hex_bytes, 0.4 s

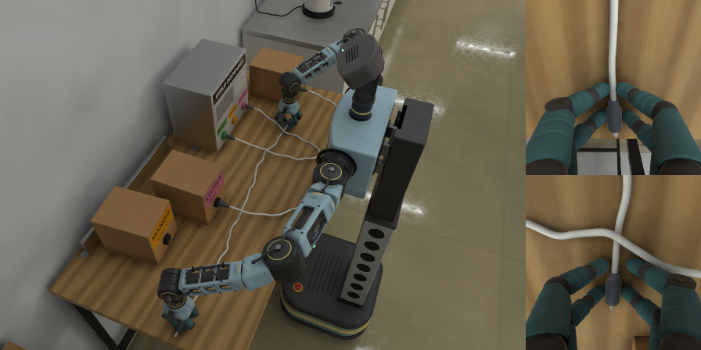R 106 1253 1355, 2 100 3, -93 1 38, 18, tips 18 -13 131, 19 22 131, -19 17 131, -19 -18 131. L -242 1252 494, -1 100 -3, 93 0 -37, 5, tips 19 10 132, 19 -12 132, -19 -16 131, -19 18 131. Base. Camera 2118, 0 76 65, 100 0 0

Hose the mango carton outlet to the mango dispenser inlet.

8007FC7FF800800800E297FE8397FB8008008008008008008008008008008008008067FC800FFF8027B97EA8008597DE8008467EA8007AD7EA800800800
